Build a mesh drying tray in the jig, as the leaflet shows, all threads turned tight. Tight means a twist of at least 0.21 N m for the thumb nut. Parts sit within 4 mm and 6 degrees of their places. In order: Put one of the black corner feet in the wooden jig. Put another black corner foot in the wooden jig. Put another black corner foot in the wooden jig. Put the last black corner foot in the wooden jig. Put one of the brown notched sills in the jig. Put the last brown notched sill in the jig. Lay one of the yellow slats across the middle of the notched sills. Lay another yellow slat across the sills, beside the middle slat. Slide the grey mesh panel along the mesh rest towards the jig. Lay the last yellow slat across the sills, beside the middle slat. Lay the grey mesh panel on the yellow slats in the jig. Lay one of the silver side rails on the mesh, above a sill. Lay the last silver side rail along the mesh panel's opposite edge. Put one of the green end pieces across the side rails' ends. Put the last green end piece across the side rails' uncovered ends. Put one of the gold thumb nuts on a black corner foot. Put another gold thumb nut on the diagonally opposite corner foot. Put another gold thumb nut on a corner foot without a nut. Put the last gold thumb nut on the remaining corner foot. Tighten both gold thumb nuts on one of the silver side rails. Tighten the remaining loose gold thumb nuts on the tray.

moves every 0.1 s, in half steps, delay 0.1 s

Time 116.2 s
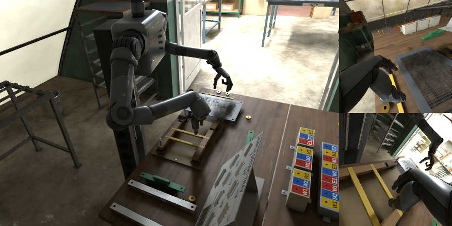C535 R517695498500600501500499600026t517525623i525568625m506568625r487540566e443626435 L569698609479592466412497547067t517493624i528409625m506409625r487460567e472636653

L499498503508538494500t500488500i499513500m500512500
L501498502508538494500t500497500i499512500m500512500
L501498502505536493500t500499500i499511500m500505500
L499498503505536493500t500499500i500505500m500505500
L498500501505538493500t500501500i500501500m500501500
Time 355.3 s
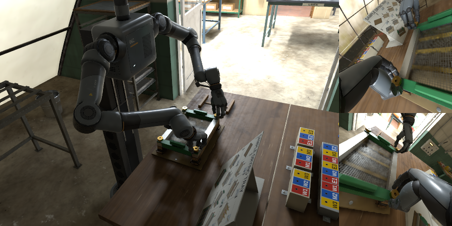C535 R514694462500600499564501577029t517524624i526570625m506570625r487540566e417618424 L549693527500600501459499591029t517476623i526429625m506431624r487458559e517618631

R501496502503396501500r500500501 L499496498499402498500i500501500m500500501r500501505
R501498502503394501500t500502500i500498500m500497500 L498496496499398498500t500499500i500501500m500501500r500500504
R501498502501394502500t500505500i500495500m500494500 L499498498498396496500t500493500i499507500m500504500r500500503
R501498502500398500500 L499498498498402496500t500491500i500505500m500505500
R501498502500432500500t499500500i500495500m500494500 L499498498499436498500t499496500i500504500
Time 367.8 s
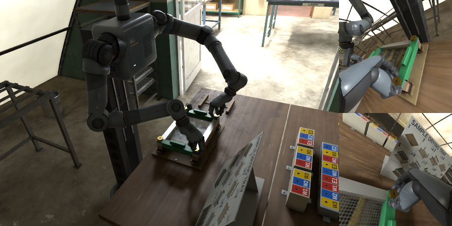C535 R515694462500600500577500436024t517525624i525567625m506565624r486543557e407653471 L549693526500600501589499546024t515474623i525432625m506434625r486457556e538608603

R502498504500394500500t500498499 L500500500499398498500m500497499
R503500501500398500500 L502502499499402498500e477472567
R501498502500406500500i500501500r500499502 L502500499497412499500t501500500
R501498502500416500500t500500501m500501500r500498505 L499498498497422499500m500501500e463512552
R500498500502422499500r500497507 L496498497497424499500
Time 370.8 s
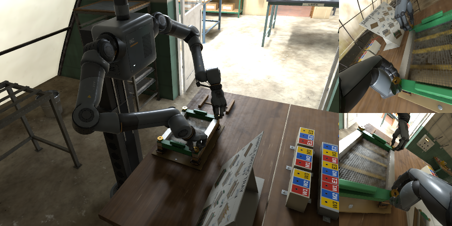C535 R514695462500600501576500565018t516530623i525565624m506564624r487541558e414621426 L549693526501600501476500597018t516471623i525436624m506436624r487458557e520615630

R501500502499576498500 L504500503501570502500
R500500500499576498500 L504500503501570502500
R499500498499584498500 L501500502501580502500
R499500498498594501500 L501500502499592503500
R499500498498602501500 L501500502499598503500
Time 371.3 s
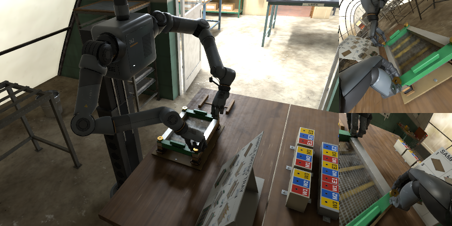C535 R514694462501600501599499488018t517530623i525565624m506564624r487542557e402639445 L549693526501600501551499586018t517471623i525436624m506436624r486458556e534602619

R499500498498606501500t504526490i499486495m500488495r500501499 L500498500501602502500t502476492i499513496m500512495r500499500
R498500496498608501500t502511497i499494498m500495498r500501500 L500498500501602502500t501490497i500505498m500505498
R496502497498600501500t499500500i500501500m500501500r500499500 L500498500501594502500t500501500i500499500m500500499r500501500
R497500499498534501500t499499500i500501500r500499501 L500498500503532501500t500501500i500499500m500499500r500501500
R497500499498452501500t499499500i500502500m500502500e471486450 L498500501503454501500t499502500i500499500m500499500e494492534
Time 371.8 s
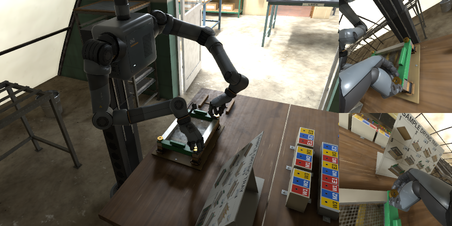C535 R515694463501600501552500415021t517528623i525566624m506565624r487542557e411655477 L549693526500600499599500517021t518472623i525434625m506435624r486458556e539608599

R497500499498428501500t500499499i500502500m500503500 L496498502502432499500t499502500i500499500m500498500
R497498499497444499500t500499499i500503500m500504500 L497498499499448498500t500503500i500497500m500497500
R501500502500458500500i500503500m500502500 L500500500497462499500t500503500i500498500
R501500502500464500500 L503502501498466501500
R503500501500464500500i500501500 L500500500500466500500r500500502
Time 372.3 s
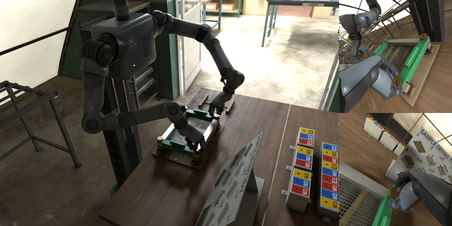C535 R514694462500600500584500446027t517526623i526570624m506568624r487542557e404651465 L549693526501600500583499556028t517476623i526431625m506432625r487458556e537607609

R500500500502462499500t500498500i500499500m500501500r500499504 L497498499500464500500r500501505
R500498500502444499500t500498501i500498500r500499505 L497500499500444500500r500500506e488482539
R500498500500418500500m500501501r500499506 L501502502502420499500t500499500i500499500r500501506
R501498502500410500500r500500505 L501502502501414497500r500501505
R500498500500418500500r500500504 L498502501499422498500r500501504e467506552
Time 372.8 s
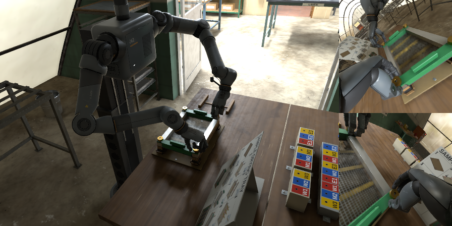C535 R515694462501600500600499503029t517523623i526569624m506569624r487540563e402641448 L549693527500600502538498592029t517476623i526431625m506431625r487459563e534603618

R502498499500424500500 L499500498497428499500e455536549
R502500499501424502500 L499500498497428499500
R500500500501422502500 L499498498499426498500
R499500498501420502500 L499500498499422498500
R499498498501408502500e574476484 L499500498498412496500
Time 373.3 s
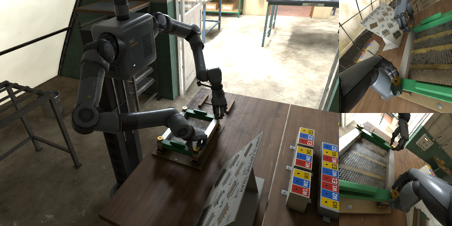C535 R514695462501600499572500569029t517523624i526569624m506569625r487541566e414621426 L549693526499600501470499595028t517476623i526430625m506431625r487460566e522612630

R501498502501398502500i500501500 L502500499500402496500
R502498504501394502500 L503500501501398497500
R501498502501394502500t500504500i500497500m500496500 L503500501501396497500t500497500i500504500m500504500
R501498502501394502500t500505500i499493500m500495500 L502500499503398496500t500496500i500505500m500505500
R499500503499406503500t500505500i500496500m500494500 L500498500503410496500t500496500i500505500m500505500
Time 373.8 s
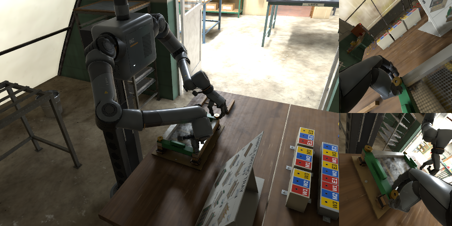C535 R515694462501600500486500599026t517525624i525568624m506567625r487541566e436618426 L549693526500600499406500534025t517475623i525432625m506433625r487460566e501639624

R501500502499446503500t500499500i500496500m500494500 L498498501502448499500t500501500i500505500m500505500e481532452
Rt501509498i500497499m500497498 Lt500499500i500501500m500502500
R499500503498496501500t502521494i499491497m500492496r500500498 L498500501502498499500t502486497i499506498m500507497r500500499
Rt503532488i499486495m500488494r500500497 Lt503473491i499511496m500512494r500500497
R498498501500500500500t504532487i499485495m500487494 Lt504468487i499515494m500515492
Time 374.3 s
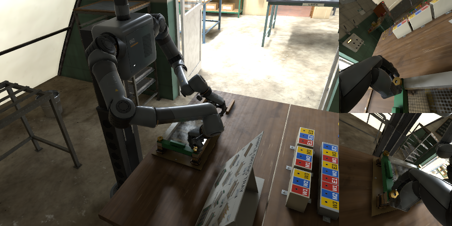C535 R515694462501600500453500588020t517528623i525565624m506563624r487541565e447618430 L549693526500600500400500503020t516472623i525436625m506436625r487460566e495647613

Ri499484495m500486494r500500497 Lt504470488r500500497
Rr500500497 Lt505470488i499516495m500516493r500500497
L502498504
Rr500500497 Lr500500497
hold
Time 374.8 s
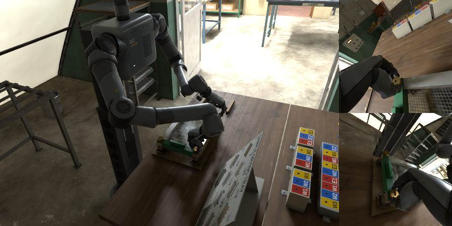C535 R515694462501600500453500588018t516529623i525564624m506563624r487541561e447618430 L549693526500600500400500503018t516471623i525436625m506436624r487460561e495647613

Rt504529489i499485495r500501497 Lt505471489i499515495r500499497
hold
Rt504528489i499486495m500487494r500501498 Lt505473490i499514495m500514494r500499498
R499500503t504527490m500488495r500501499 L500500504r500499498
R499500503500502500500r500501499 Lt504474491i499513496r500499499
R498500501500532500500 L500500504500528500500m500513495r500499499
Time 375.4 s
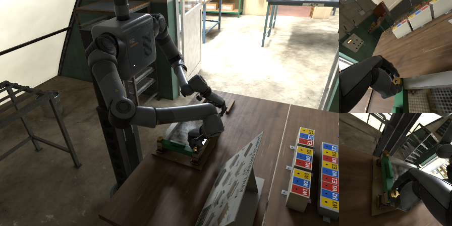C535 R515695462501600500453500588018t516529623i525564624m506563624r487542557e447618430 L549693526500600500400500503018t516471623i525436625m506436624r487458557e495647614

R498500501500574500500 L502502504500570500500
R498500501500598500500e415498473 L499502503500594500500e550430578
R498500501500604500500 L499500503501602502500t500475491m500511495
R500500500502604499500 L499502503501602502500i499514495
R500500500501602497500 L498502501499600503500t498476491
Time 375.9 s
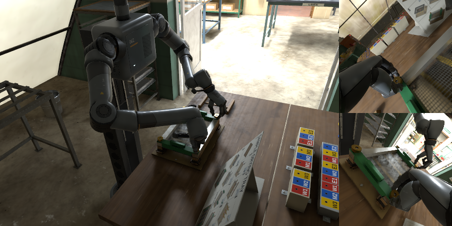C535 R515695462500600499527501596019t515529623i525564624m506563624r486543556e431618425 L549693527501600501427500568018t521471623i525435625m506438624r486457556e505634628

R498500501501596497500e418516509 L498502501499592503500t497476491i499515495m500510496
R498500501502586499500t508527490e423540529 L496502502499582503500t497475491i499516495
R500500500502578499500 L497502504499574503500t496473490i499517494m500511495
R500498500501560497500 L497500504499558503500
R498500501500488500500t511527491e508492494 L496500500500488500500i499519494e489514505
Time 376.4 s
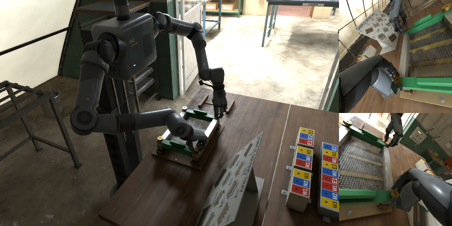C535 R515695462500600501588500548018t512529623i525564624m506563624r486543556e411625429 L550693526501600500495500600017t518470623i525433625m506440624r486457556e524609629

Lt499474490i498520493m500508496
hold
Lt508477491i498520493
hold
L498498501500500500500t510478492i498519494m500506498
hold
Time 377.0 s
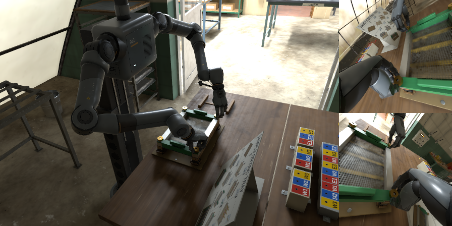C535 R515695462499600501582500557018t515529623i525565624m506562624r486543556e412623428 L550693526501600500485500599013t511468622i525434625m506442623r486457556e523610630

hold
Rt510527490i499485495m500490496 Lt510477492m500504498
L498498501500500500500
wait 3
Lt509478492m500502499
R495498504 Lt504489497i499510498m500501500
R495498507499506498500 Lt499500500i500499500m500499500
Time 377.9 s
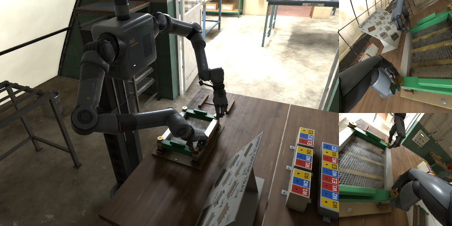C535 R515695462500600501582500557018t516529623i525565624m506562624r486543556e412623428 L551693527501600500486501599012t514468622i525433625m506444622r486457556e524610629

R495500507499538498500 L488500499501498502500t500501500
R495500507500574500500 L481502498502494504500t500501500i500498500m500498500
R495498504500590500500 L481502498501474502500t501501500i500498500m500498500
R496498502499594498500 L481502498501452502500t505496500i500505499m500499501r500502510
R496500497497596499500t505526490i499488496m500486494 L486500498500442500500t506484496i499512497m500505499r500502508
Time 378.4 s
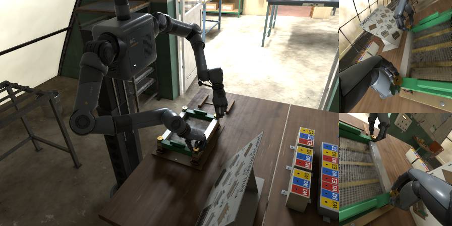C535 R515695463499600501598500518018t519529623i525563624m506564625r486543556e404634438 L550693526500600501477499597019t512471623i526431625m506440623r486457556e521613630

R495500494497592499500 L490500498500444500500t506473491i499517495m500513495r500501504
R496500497500496500500t498521492i499490497m500480492 L496498497500502500500t506469488i499518494m500518492r500500497
Rt495515494m500478490 Lt507471488r500500497
Rt495512495m500483493 Lt507472489r500500497
Rt494512495i499493498 L495498498t507470488r500500497
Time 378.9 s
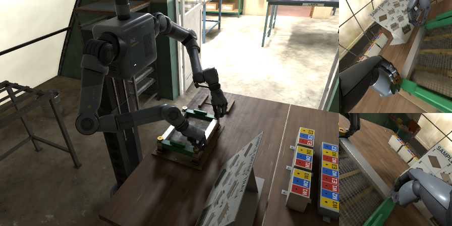C535 R516694465500600501599500484000t526544619i524556622m506563625r486543556e402644451 L550693527500600500459500591016t513469623i525434625m506440624r487459561e516619631

Rt494513495
R497498499500500500500t494512495m500484493 L497498499500500500500t507471489i499516495m500515493r500499498 B500500500
Rt495511495
Ri499492497m500484493
Ri499491497 Lt506471489i499515495r500499499
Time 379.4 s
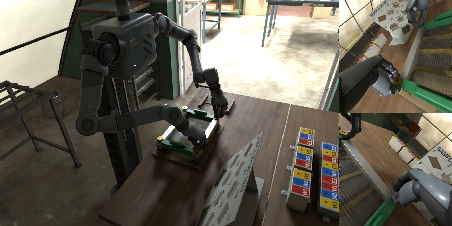C535 R516694465501600502599499484000t524545619i524557623m506562625r486543556e403644452 L550693527500600500459500591016t513469623i525434625m506440624r487459558e516619631

hold
Rt497508497i500494498m500487495r500500501 Lt503485496i499508498m500508497
Rt494495501i500503500m500497497r500499504 Lt501500500i500501500m500501500r500501501
Rt493479503i501513501m500508499r500498508 Lt500501500i500499500m500499500
Rt493473503i502517501m500512499r500500507 Lt500501500i500498500m500499500
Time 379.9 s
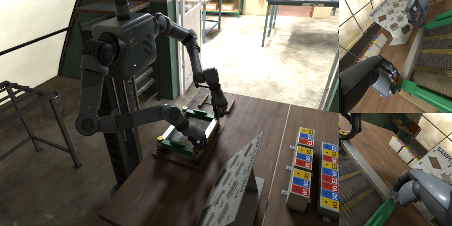C535 R516694465501600502599499484000t524545619i525559623m506563625r487542559e403644452 L550693527500600500459500591019t513471623i525433625m506439624r487458557e516619631

Rt492470504i501514501m500513500r500500506 Lt500501500i500498500m500498500
Rt493477502m500507500r500499503 Lt500502500i500498500m500498500
Rt498493501m500502500 Lt502509500i501493500m500490500r500501503
Rt501502500m500499500r500499501 Lt504512499m500487499r500501505
Rt502505500 Lt503508500i500496500r500501506
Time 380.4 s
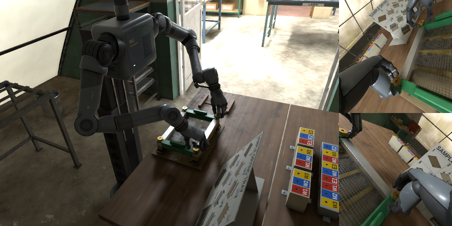C535 R515694464501600502599500484045t515514623i526574625m506576624r487540566e402644451 L549693526500600501459500591031t514477623i526427625m506431625r487459559e516619631

R501500502t501504500 Lt502503500m500496500r500500505
Lt501499501m500501501r500500504
L500500500
R499500498500476500500 L499500498500478500500t500496500i500504499m500504500
R496502495499434503500t501508499i500496499m500497499r500500499 L497500499502438499500t501493499i500505499m500502499
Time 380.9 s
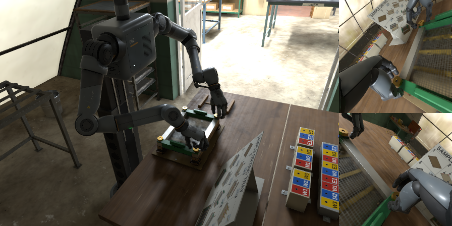C535 R516694465500600502599500487039t517519623i526574625m506575624r487540567e403644451 L549693527500600501457500590040t517481624i526425625m506425625r487460566e516619631

R495504494499408503500t500502500i500498500m500498500r500501500 L496500497502432499500t500497500i500503500m500502500
R496500493502402499500t500505500i500497500m500498500r500500499 L499498498499464498500t500495499i500502500m500503499
R501498493502420499500t500499501i500500501m500500501r500500501 L502500499499490498500t500501500i500499500m500501500
R504496498502458499500t500505499i500498500m500498500r500499500
Rt500499500i500500501m500499500 Li500499500
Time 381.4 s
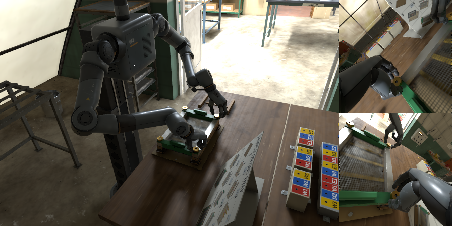C535 R515695463500600500582500557033t517523624i526572625m506573624r487540567e412624429 L549693526500600501428500569031t517476623i526429624m506429624r487460566e507630629

Ri500500499
Rt500499500i500501500
Rr500501500
hold
hold
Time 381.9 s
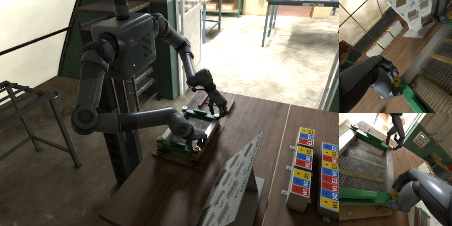C535 R515694464500600501581500558033t517522623i526572625m506571624r487540566e413623427 L549693526500600500428500570033t517478623i526428624m506429624r487460566e507631629

hold
hold
L499500498
hold
hold
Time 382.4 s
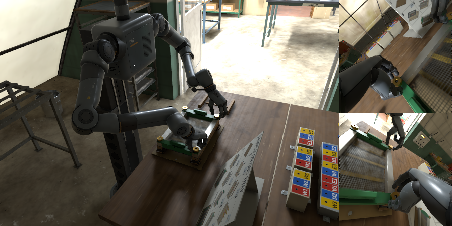C535 R515694464500600501581500558034t517522623i526572625m506571624r487541566e413623427 L549693526500600500428500570033t517478623i526428624m506429624r487460566e507631629

hold
R497500495498500501500 L498502501
R497500488t500503500i500497500m500498500 L496502500t500498500i500502500m500502500
R498500492497498499500t500508500i499491500m500492500 Lt500492500i499508500m500507500
Rt500504500i500496500m500497500 Lt500497500i500504500m500503500
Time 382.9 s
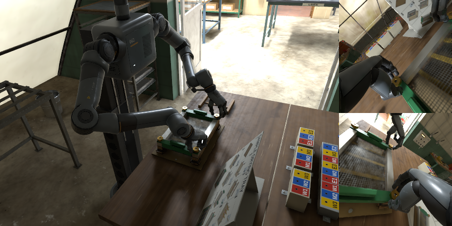C535 R514694462499600500581501559031t517523623i526570625m506570624r487541566e413622427 L548693526500600500428500570031t517477623i526429624m506430624r487460566e506631629

R500500500500500500500t501509498i500496499m500496499r500500499 Lt500492498i500503499m500503499r500500499
Rt502519494i499491497m500492497r500500497 Lt502482495i499508498m500507497r500500497
Rt503527491i499487496m500488496 Lt502479493i499510497m500509496
Ri499487496m500488495r500500497 Lt502481494m500509497r500500497
Rt502526491i499486496m500488495r500500497 Lt502480494i499510497m500510497r500500497
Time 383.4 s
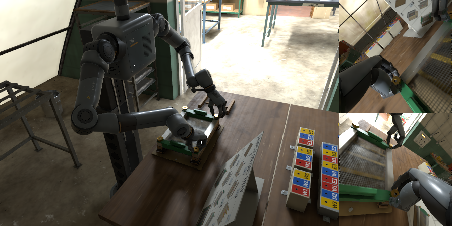C535 R514695462499600500581501559019t517530623i525566624m506566624r487541564e413622427 L548694526500600501428500570020t517470622i525434624m506434623r487460564e506631629

Rm500487495
Rt502527490i499486496r500500497 Lr500500497
Rt503527489i499486495 Lt502479493i499510497m500510496
Rt503528489i499485495r500501497 Lm500511496r500499497
Rt503529488m500486494 Lt502478492i499511497
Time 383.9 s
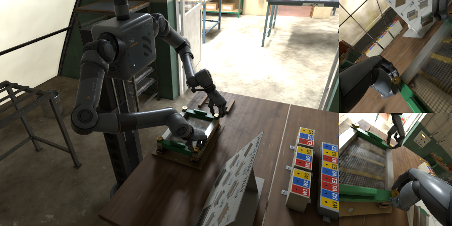C535 R514695462499600500581501559019t517530623i525565624m506565624r487541560e413622427 L548693526500600500428500570019t517470623i525434624m506434624r487460559e506631629

R502500499500508500500r500501498 L503500501500508500500t502477492r500499498
R502500499500520500500 L503500501498522501500m500512496r500499499
R502500499500528500500 L501500502498530501500t503474490i499512496m500512495r500499499
R502500499500532500500r500501499 L500500500501532502500t503472489i499514496m500513495r500499499
R502500499500534500500 L500500500501532502500t502475490i499513496m500511495r500499499
